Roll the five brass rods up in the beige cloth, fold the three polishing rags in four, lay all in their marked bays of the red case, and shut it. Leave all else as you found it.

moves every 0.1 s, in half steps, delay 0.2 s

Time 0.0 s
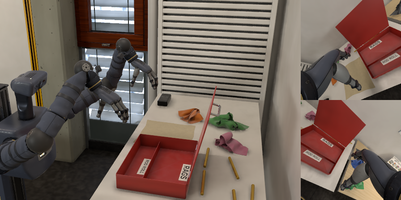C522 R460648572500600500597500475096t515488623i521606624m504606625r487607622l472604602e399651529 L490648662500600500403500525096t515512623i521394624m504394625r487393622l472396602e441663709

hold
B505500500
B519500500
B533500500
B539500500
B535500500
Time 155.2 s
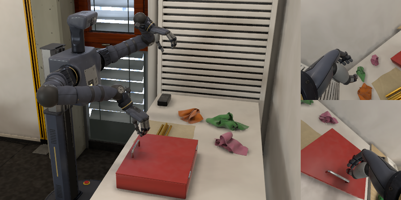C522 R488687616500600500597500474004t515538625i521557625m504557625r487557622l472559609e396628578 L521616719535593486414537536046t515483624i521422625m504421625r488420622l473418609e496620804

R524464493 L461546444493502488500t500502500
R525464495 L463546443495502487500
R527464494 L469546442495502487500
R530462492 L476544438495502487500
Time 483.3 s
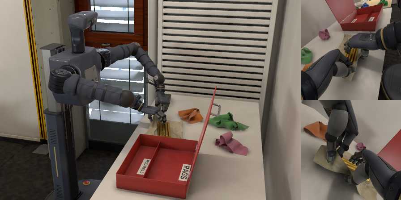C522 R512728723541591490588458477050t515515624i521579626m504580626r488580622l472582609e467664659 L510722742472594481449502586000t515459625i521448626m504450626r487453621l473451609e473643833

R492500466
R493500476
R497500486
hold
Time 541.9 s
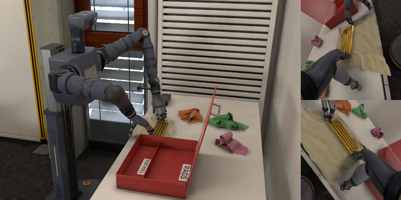C522 R485731689495600496599506512096t515488623i520606624m504606625r487607621l472604602e458642617 L509731753502600507473494596096t515512623i520396625m504394626r487393622l472396602e487616815

Li502495498m499499499
Ri503501500 Li502493498
Ri504502500 Li503492497
Li503491497
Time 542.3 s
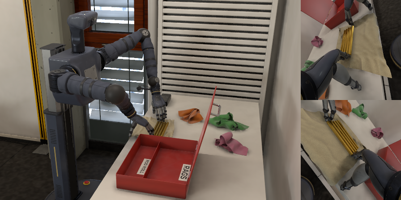C522 R486731689495600496599506511096t515488623i519604624m504606625r487607621l472604602e459642618 L509731752502600507473494596096t515512623i520399626m504394625r487393622l472396602e488616814

Ri505502499 Li503490496
Ri505503499 Li503489496
Ri506504499 Li503489496
Ri506506498 Li504488495
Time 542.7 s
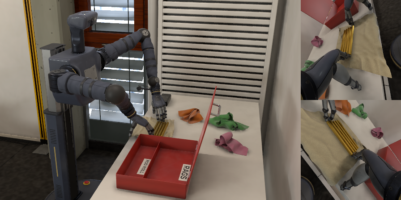C522 R486731689495600496599506511096t515488623i519603625m504606625r487607621l472604602e459642618 L509731752502600507473494596096t515512623i520398626m503393625r487393622l472396602e488616814

Ri506506498
Ri506506498 Li504487495m501500501
Ri506507498
Ri507507497 Li504486494
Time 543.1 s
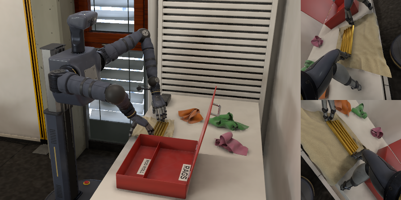C522 R485731689495600496599506511096t515488623i520603625m504606625r487607621l472604602e459642618 L509731752502600507473494596096t515512623i521398625m503393625r487393622l472396602e488616814

hold
Ri507507497 Li504486494m500501500
R501500506i508507498 Li504486494
Ri508505498 Li504485494
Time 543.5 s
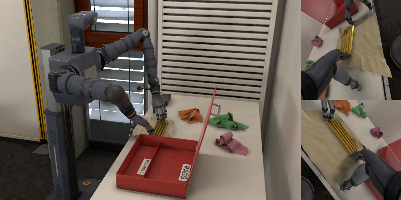C522 R485731689495600496599505510096t515488623i520605624m504607625r487607621l472604602e459642618 L509731752502600507473494596096t515512623i521397625m504393625r487393622l472396602e488616814

Ri508505498
Ri508504498 Li504484493
Ri508503499
Ri508501500
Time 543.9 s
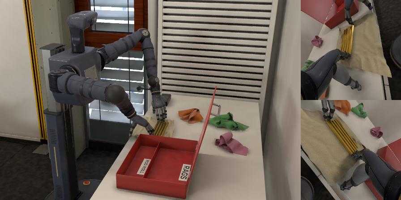C522 R485731689495600496599505510096t515488623i520605624m504607625r487607621l472604602e459642618 L509731752502600507473494596096t515512623i521396625m504393625r487393622l472396602e488616815

Ri508500500
Ri508499501 Li504485493
Ri507498501
Ri507498501 Li505484493
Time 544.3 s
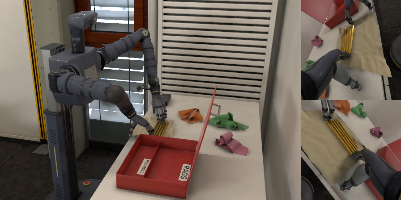C522 R486731689495600496599505510096t515488623i521602624m504606625r487607621l472604602e459642617 L509731752502600507473494596096t515512623i521395624m504393625r487393622l472396602e488616815

Ri506499500
Ri506500500 Li505486493
L496498493498502501500i504488494
Li504489495m499501500
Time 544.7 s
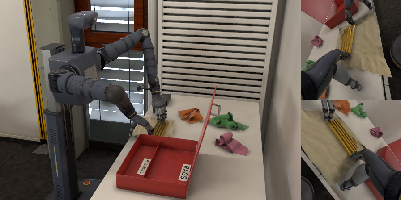C522 R486731689495600496599505510096t515488623i521594626m504606625r487607621l472604602e459642617 L509731752502600507473494596096t515512623i521393624m504393625r487393622l472396602e488616815

Ri505503500 Li504492498
Li504495499
R500500509 Li503496499
R501500511i504504499 Lm501499500
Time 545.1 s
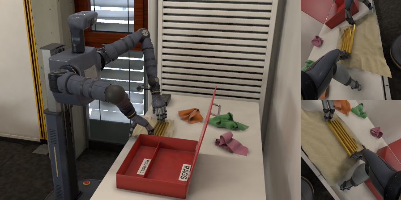C522 R486731689495600496599505510096t516488623i522593627m504606625r487607621l472604602e459642617 L509731752502600507472494596096t515512623i521395624m503394625r487393622l472396602e487616815

Ri504505499 L497500495i503494498
R500500509i504506499 L497500495i503494498
R500498509 L497498495i503495498
R500494507i504506499 L497494495i503495499
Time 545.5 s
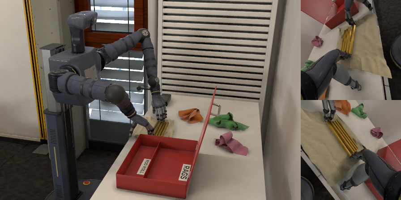C522 R486731689495600496599505510096t516488623i521593627m504606625r487607621l472604602e459642618 L509731752502600506473494596096t515512623i521399625m504394625r487393622l472396602e487616815

R501488506i504506499 L498490497i502496499
R503482505 L498484497i502496500
R500480504i503506499 L498480497i502494498
R499482503i503506498 L498482497
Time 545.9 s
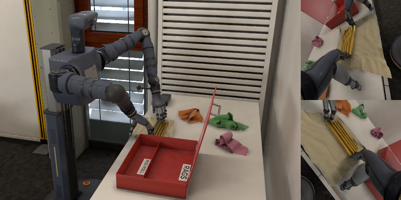C522 R486730690494600496599506511096t516488623i522595627m504606625r487607621l472604602e459641618 L509730752502600507473494596096t515512623i521403626m504394625r487393622l472396602e487615814

R499486503i502506498 L498486497i502491497
L498492497i501489496
Li501486495
Ri502503499 Li501484494
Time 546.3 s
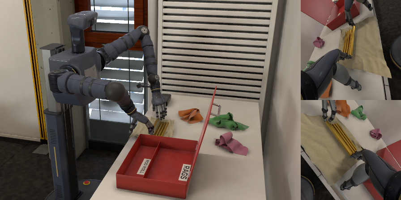C522 R486727690494600496599506511096t516488623i522598626m504606625r487607621l472604602e459639618 L509727752502600507473494596096t515512623i522405627m504393625r487393622l472396602e486612814

Ri502502500 Li502483494
R500496504i502502500 Li502483493
Ri502502500 Li502483493
Li503484493
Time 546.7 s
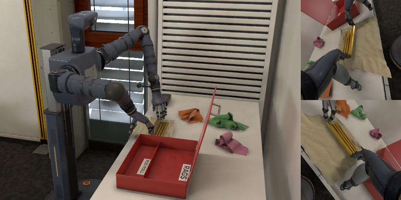C522 R486727690494600496599506511096t516488623i520597626m504606625r487607621l472604602e459639618 L509727752502600507473494596096t515512623i521400626m504393625r487393622l472396602e486612813

Li503484493
Ri504504499
Li504485493
Ri505505499 Li504485493
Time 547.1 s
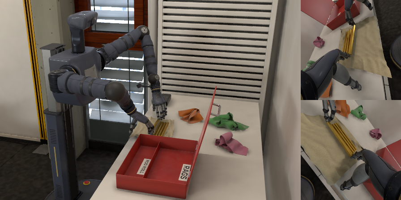C522 R486727690494600496599506511096t516488623i519595627m504606625r487607621l472604602e459639618 L509727752502600507473494596096t515512623i520396625m504393625r487393622l472396602e486612813

hold
Li505485493
Ri505506499
Ri506506499 Li505484493
hold
Li505484493
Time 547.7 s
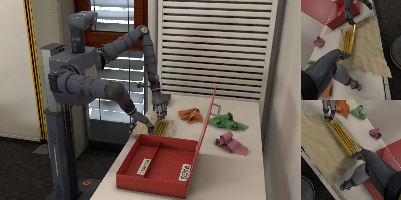C522 R486727690494600496599506510096t516488623i519594626m504606625r487607621l472604602e459639618 L509727752502600507472494596096t515512623i520395625m504393625r487393622l472396602e486612813

Li506485493
Li506486493
Ri507506499
hold
Ri507507499 Li506486494
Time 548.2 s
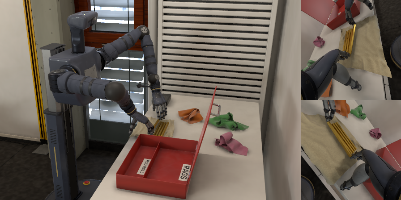C522 R486727689494600496599506510096t516488623i520593627m504606625r487607621l472604602e459639618 L509727752502600507472494596096t515512623i520393624m504393625r487393622l472396602e486612814

Li506488495
Li506490496
R502496508 Li505493497
Li505494498
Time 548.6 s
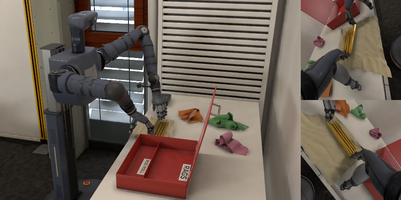C522 R486727689494600496599506510096t516488623i521592627m504606625r487607621l472604602e459639618 L509727752502600507472494596096t515512623i521394623m504393625r487393622l472396602e486612814

Ri499505499 Li498504503
Ri495506499 Li496507504
Li496506503
Ri497503499
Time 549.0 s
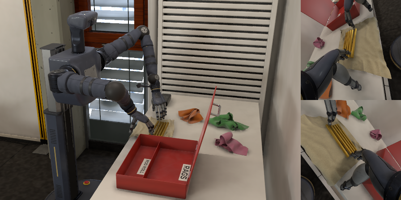C522 R486726691495600496599506512096t515488623i526600626m504606625r487607621l472604602e459638618 L509726751502600506473494596096t515512623i526388621m504393625r487393622l472396602e486612813

Li499501500
Li499500500
hold
hold
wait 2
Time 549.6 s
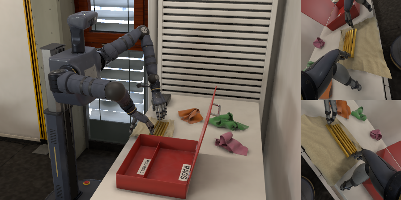C522 R486726690495600496599506512096t515488623i521606624m504606625r487607621l472604602e459638618 L509726751502600506473495596096t515512623i521394624m504393625r487393622l472396602e486612813

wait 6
R503498498 L503498498
R508498498 L508496498
R514498497 L511496496
R520496495 L518496495
R524496493 L522498494
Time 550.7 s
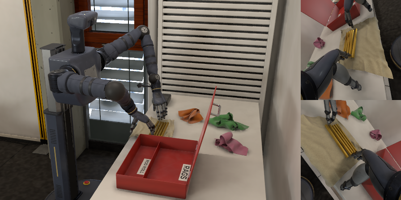C522 R487726690495600496599506512096t515488623i521606624m504606625r487607621l472604602e459638618 L510726751502600506474495596096t515512623i521394624m504393625r487393622l472396602e487611813

R524498493 L522498494
R526500492 L522500494
R527500494 L524500493
R527500494 L522500494
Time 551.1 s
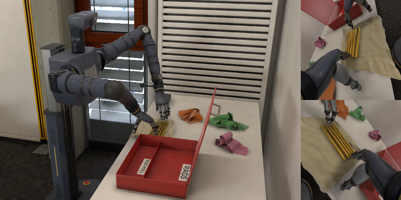C522 R492726689495600496599506512096t515488623i521606624m504606625r487607621l472604602e459637617 L515725750502600506473494596096t515512623i521394624m504393625r487393622l472396602e488610810

R525500495 L522500494
R522500494 L520500495
R518502495 L518502495
R511504496 L512504498
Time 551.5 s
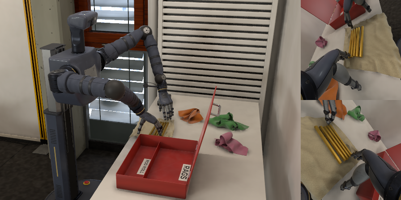C522 R498726687495600496599506512096t515488623i521606624m504606625r487607621l472604602e459637617 L520726748502600506473494596096t515512623i521394624m504393625r487393622l472396602e491610806

R503508498 L504506500
R502506499 L500506500
R500504500 L500506500
hold
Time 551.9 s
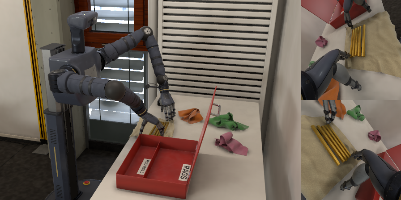C522 R500727687495600496599506512096t515488623i521606624m504606625r487607621l472604602e459637617 L522727748502600506473494596096t515512623i521394624m504393625r487393622l472396602e492611805

R500502500
hold
hold
hold
hold
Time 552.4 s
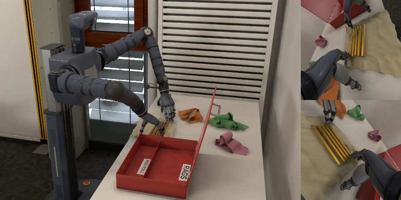C522 R500728687495600496599506512096t515488623i521606624m504606625r487607621l472604602e459638618 L522727748502600506473495596096t515512623i521394624m504393625r487393622l472396602e492612805

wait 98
R496498500501502502500 L495498499500494500500
R492496502501506502500 L488496500500486500500
R486492503500510504500e503490505 L481492499498478501500
R482492505500512507500e505488509 L476492498498472501500
R482492505501512506500 L476494498498470501500
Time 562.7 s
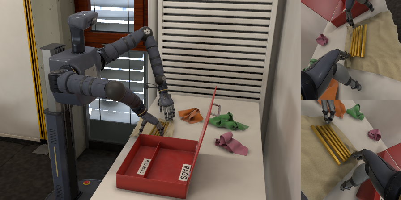C522 R499727687493600497599507509096t515488623i521606624m504606625r487607621l472604602e459638618 L520727748501600506466495594096t515512623i521394624m504393625r487393622l472396602e492612806

R482492505501512506500 L476496498498468501500
R481494504501512506500 L474496499498468501500
R480496505500512507500 L472498500500470500500
R479498507500510507500 L471500502500470500500
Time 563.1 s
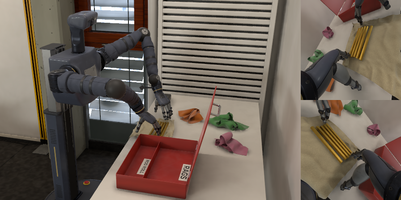C522 R495725688488599499599512500096t515488623i521606624m504606625r487607621l472604602e459636619 L515725747499600505445496584096t515512623i521394624m504393625r487393622l472396602e488615814

R479500507499508505500e501518502 L469502502500470500500e487530526
R477502508500510507500e500530496 L465504504502470499500
R474502508500510507500e503522501 L464504505502470499500
R474500508500508507500 L464504505503470501500e502522503
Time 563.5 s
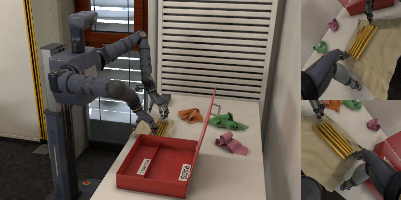C522 R490725690483599499598517492096t515488623i521606624m504606625r487607621l472604602e460638620 L508726748498600505427496568096t515512623i521394624m504393625r487393622l472396602e484621821

R476500511500506507500 L466506505503470501500e515510487
R482502508498508508500 L473508501502470499500e526506473
R488502507498508508500 L481508499502472499500e533502461
R496506505 L489512497503480501500e534496460
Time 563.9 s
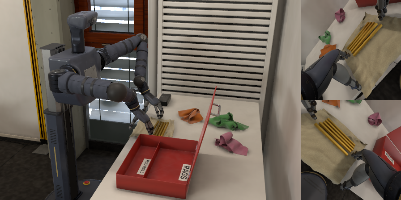C522 R485725692478598500597522486096t515488623i521606624m504606625r487607621l472604602e461641621 L500727749497600506413495549096t515512623i521394624m504393625r487393622l472396602e484626822

R500512504 L497516495e530494460
R502514503500502500500 L500516496500498500500e525492463
R501512502 L499514498e521488467
R498508501500500500500 Le511494480
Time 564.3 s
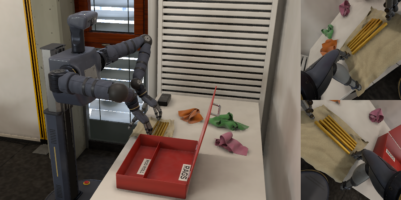C522 R484727693475597500595525483096t515488623i521606624m504606625r487607621l472604602e462642623 L499730748497600506408494538096t515512623i521394624m504393625r487393622l472396602e491626814

L500502500
R500500500
L500500500
hold
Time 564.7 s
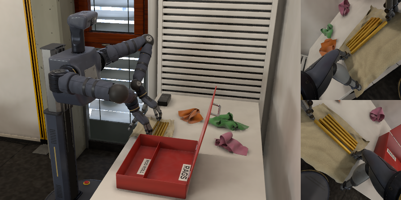C522 R483728693475597500595525482096t515488623i521606624m504607625r487607621l472604602e462643623 L499731748497600506408495538096t515512623i521394624m504393625r487393622l472396602e494625810

hold
hold
R501500502
hold
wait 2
